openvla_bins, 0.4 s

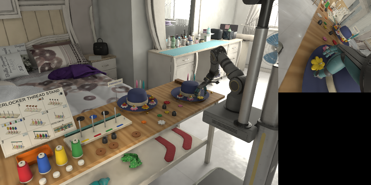R 506 21 1724, 2 92 40, -97 11 -21, 61, tips 13 3 104, 20 76 105, 5 76 105. Base. Camera 784, -2 -91 -40

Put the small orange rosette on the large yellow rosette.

129 123 126 128 128 128 193 128 128 128 128 128 128 128 128 128 128 128 128
